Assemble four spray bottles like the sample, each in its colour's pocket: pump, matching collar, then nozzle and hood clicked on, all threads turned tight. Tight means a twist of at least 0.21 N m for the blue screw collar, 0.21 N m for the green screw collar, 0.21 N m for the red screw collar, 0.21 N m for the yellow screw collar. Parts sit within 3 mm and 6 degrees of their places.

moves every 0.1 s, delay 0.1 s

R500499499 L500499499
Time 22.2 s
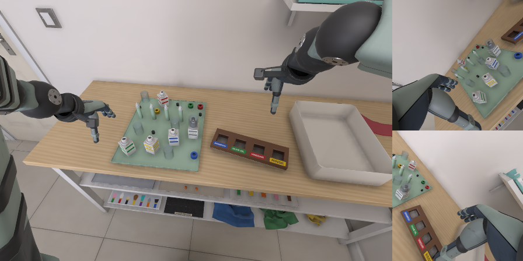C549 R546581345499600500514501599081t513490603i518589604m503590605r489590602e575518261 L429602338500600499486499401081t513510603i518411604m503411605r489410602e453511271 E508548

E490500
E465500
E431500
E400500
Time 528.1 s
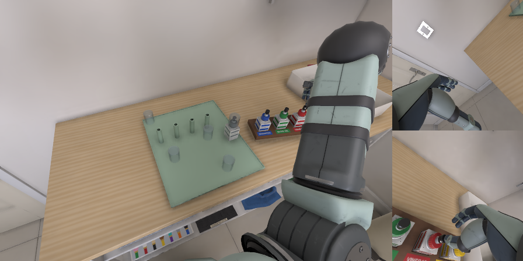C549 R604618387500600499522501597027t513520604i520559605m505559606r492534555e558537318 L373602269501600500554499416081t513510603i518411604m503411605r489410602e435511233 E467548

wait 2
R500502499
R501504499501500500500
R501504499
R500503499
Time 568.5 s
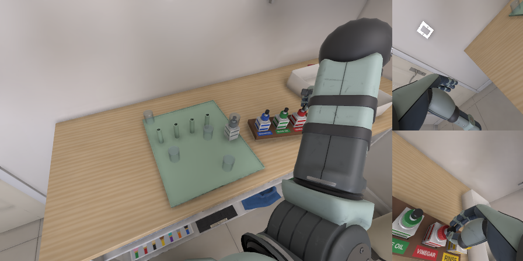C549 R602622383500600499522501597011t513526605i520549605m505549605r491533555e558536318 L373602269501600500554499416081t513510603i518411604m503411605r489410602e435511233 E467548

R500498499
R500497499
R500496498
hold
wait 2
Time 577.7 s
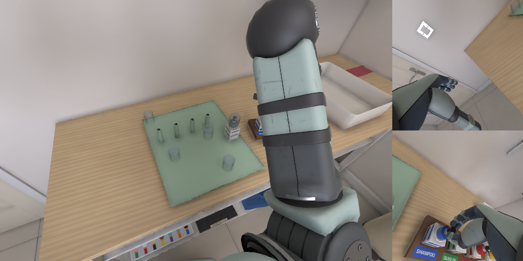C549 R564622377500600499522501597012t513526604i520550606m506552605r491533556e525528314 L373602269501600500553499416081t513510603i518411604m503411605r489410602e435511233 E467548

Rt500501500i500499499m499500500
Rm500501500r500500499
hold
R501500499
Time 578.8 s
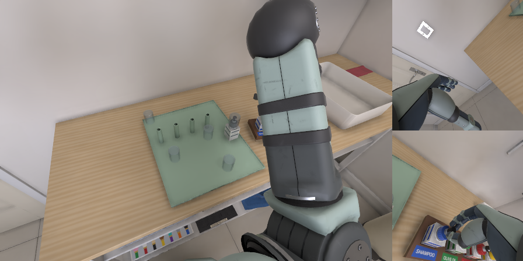C549 R564622377500600499522501597011t513526605i520548605m506551605r491533555e526528314 L373602269501600500554499416081t513510603i518411604m503411605r489410602e435511233 E467548

hold
R500500499
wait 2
R500498499
hold
R500497499
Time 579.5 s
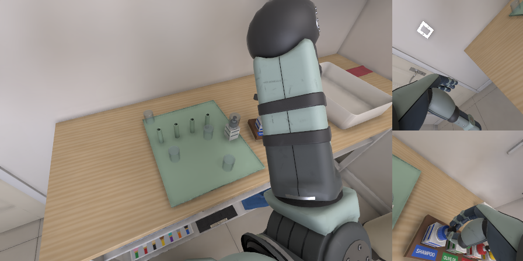C549 R564622377500600499522501597011t513526605i520548605m506551605r491533555e526528314 L373602269501600500554499416081t513510603i518411604m503411605r489410602e435511233 E467548

R500497499
hold
hold
hold
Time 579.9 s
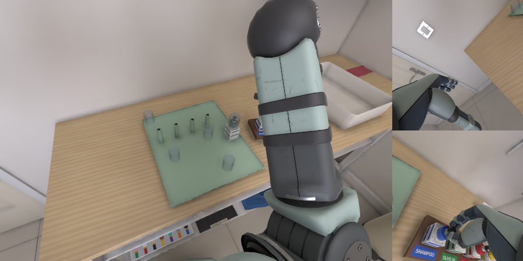C549 R564622377500600499522501597011t513526605i520548605m506551605r491533555e526528313 L373602269501600500554499416081t513510603i518411604m503411605r489410602e435511233 E467548

hold
R500500499
R500501498
R500502498
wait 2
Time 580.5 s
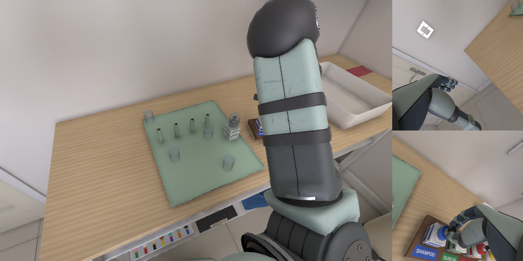C549 R564622377500600499522501597011t513526605i520548605m506551605r491533555e526528314 L373602269501600500554499416081t513510603i518411604m503411605r489410602e435511233 E467548

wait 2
R500499499500501500500t500499500
Ri500501500m500501500
Rt500499500
Rt500499500i500502500m500502500
R500498499t500498500i500502500m500502500
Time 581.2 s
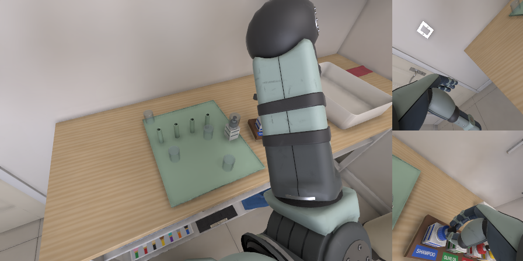C549 R564622377500600499523501597013t512525605i520549605m506552605r491533555e525528314 L373602269501600500554499416081t513510603i518411604m503411605r489410602e435511233 E467548

R500491499t500495500i500506500m500505500
R499483498t500492500i500510500m500508500
R490479496500502500500t500490500i500512500m500510500r500500501
R479479495500506500500t500489500i500513500m500511500
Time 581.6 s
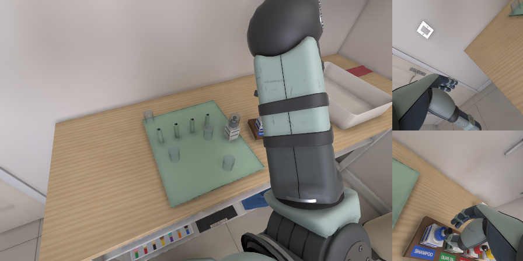C549 R564618377500600499524501597025t512520605i520557605m506558605r491533555e525526312 L373602269501600500553499416081t513510603i518411604m503411605r489410602e435511233 E467548

R463485493500510500500t500489500i500512500m500511500
R450492491501514500500t500490500i500511500m500510500
R445496490501516500500
R444499490500516500500e460503472
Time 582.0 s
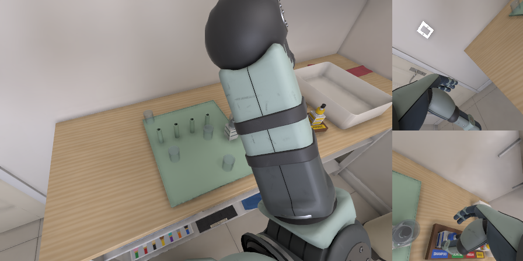C549 R547613374500600500539500592052t512507605i520571605m506571605r491533556e510524303 L373602269501600500554499416081t513510603i518411604m503411605r489410602e435511233 E467548

R445502490500517501500e475499475
R446505491500517501500e485499481
R448513491500516500500e490503492
R452521493500514500500e493508503
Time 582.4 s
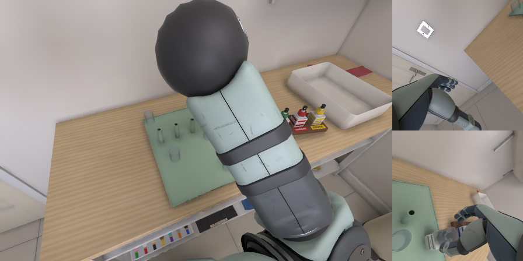C549 R523615370500600500560500580056t512505605i520573605m506573605r491533556e498524292 L373602269501600500554499416081t513510603i518411604m503411605r489410602e435511233 E467548

R464529495500511501500e496512514
R478532497501508501500e499515520
R490528498501506500500e502513520
R496521498500503500500
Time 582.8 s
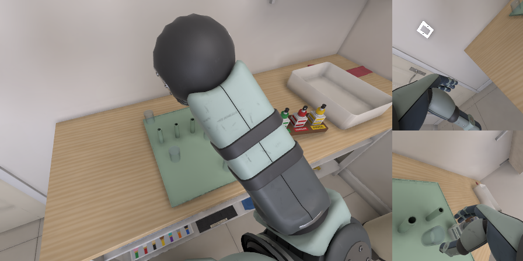C549 R509627368500600500572500569056t512505605i520573605m506573605r491533556e496528296 L373602269501600500553499416081t513510603i518411604m503411605r489410602e436511233 E467548

R499511499
hold
hold
hold
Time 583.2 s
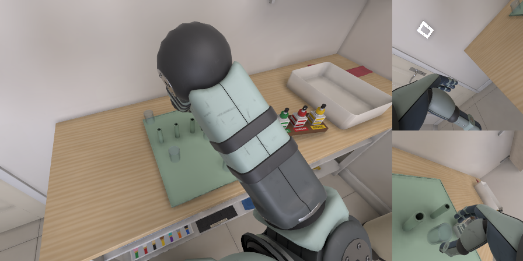C549 R508631368500600500573500568056t512505605i520573605m506573605r491533556e496531300 L373602269501600500554499416081t513510603i518411604m503411605r489410602e436511233 E467548

hold
hold
R502499500
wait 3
R500505499
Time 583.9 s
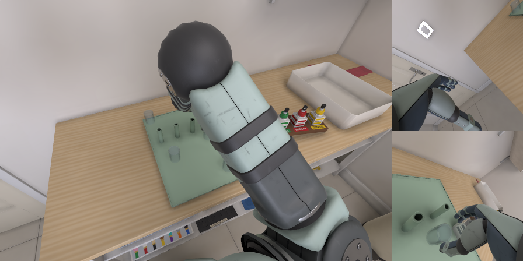C549 R509631368500600500573500568056t512505605i520573605m506573605r491533556e496531300 L373602269501600500554499416081t513510603i518411604m503411605r489410602e436511233 E467548

R500511499499501501500
R500516500
R500519500
R500518499
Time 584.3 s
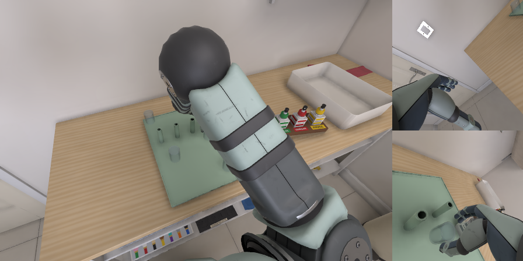C549 R509635368499600499574501568056t512505605i520573605m506573605r491533556e496534302 L373602269501600500554499416081t513510603i518411604m503411605r489410602e436511233 E467548

R501513499
R501507499
hold
hold
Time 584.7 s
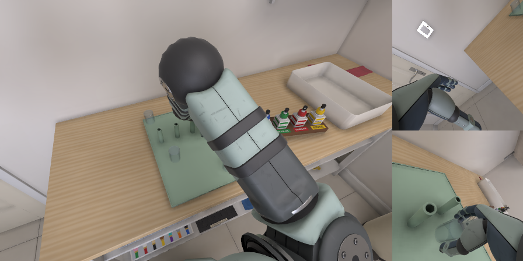C549 R509641368499600499574501567056t512505605i520573605m506573605r491533556e495538305 L373602269501600500554499416081t513510603i518411604m503411605r489410602e436511233 E467548

hold
Rt500502500i500496500m500496500
Rt500504500i500494500m500495500
Rm500495500
Rt500503500i500495500m500495500
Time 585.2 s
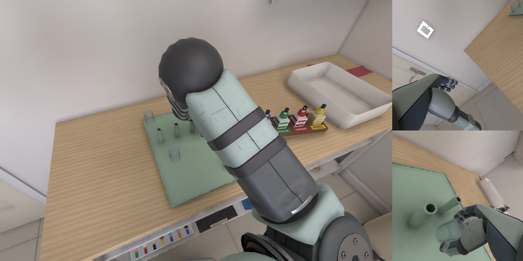C549 R509642368499600499574501568052t512506605i520570605m506570605r491533556e495538305 L373602269501600500554499416081t513510603i518411604m503411605r489410602e436511233 E467548

Rt500503500i500495500m500495500
Rt500503500i500495500m500495500
Rt500504500i500495500m500495500
Rt500504500i500495500m500495500
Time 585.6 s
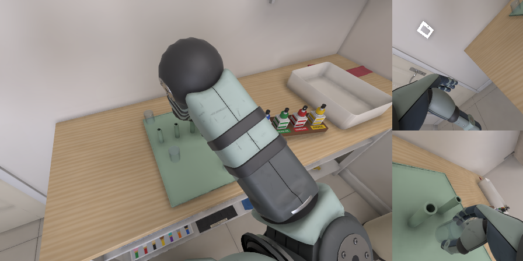C549 R509642368499600499574501568042t512510605i520564605m506564605r491533556e495538305 L373602269501600500554499416081t513510603i518411604m503411605r489410602e436511233 E467548

Rt500504500i500495500m500495500
R501498499t500501500i499500500m500499500
R501489499t501509499i499498500m500497499r500500499
R502478499500499500500t501516498i499495499m499495498r500500497
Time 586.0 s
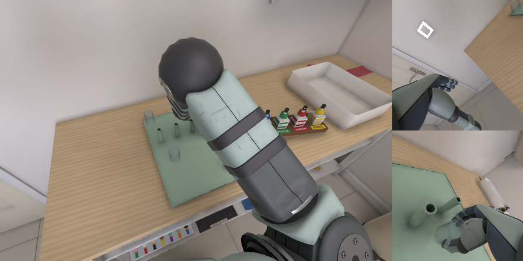C549 R509641368499600499574501568037t512511605i520560605m506561606r491533556e495537305 L373602269501600500554499416081t513510603i518411604m503411605r489410602e436511233 E467548

R504466499500498500500t501519496i499492498m499492497
R507457499500498500500t501517497
R514448501500497500500t501518496i499489498m500489497r500500498
R522445502500495500500r500500498
